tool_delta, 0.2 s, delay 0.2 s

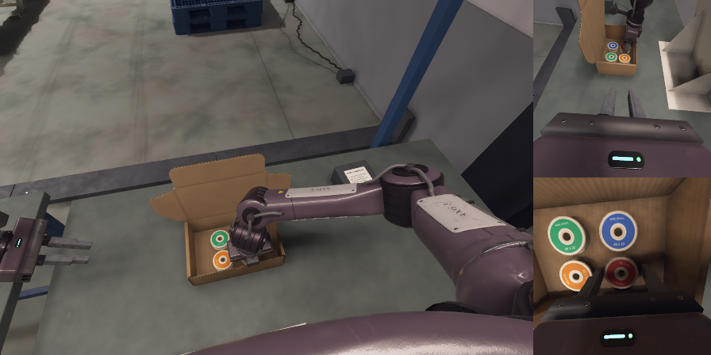R -46 742 275, -4 99 17, 97 0 23, 70. L -392 546 206, 75 64 17, 23 0 -97, 21. Base. Head -13 53. Camera 765, 0 80 60, 100 0 0

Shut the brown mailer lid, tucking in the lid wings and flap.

R503500457 L549470522500511500519 B500500500
